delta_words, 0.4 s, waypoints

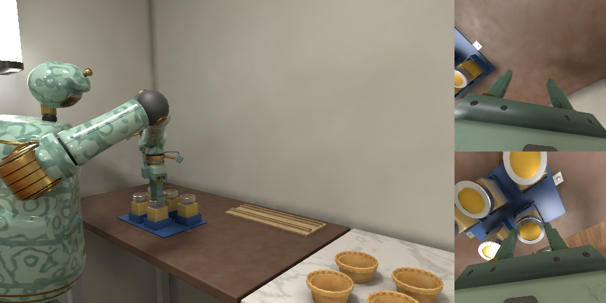R -249 329 1169, 1 100 0, 48 -1 -88, 56. L -356 279 1533, 0 100 0, 4 0 100, 72. Base. Camera 435, 0 14 99, 100 2 0

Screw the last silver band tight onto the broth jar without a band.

R right 1 down 1 cw 26 open 15 L right 1 B500500500
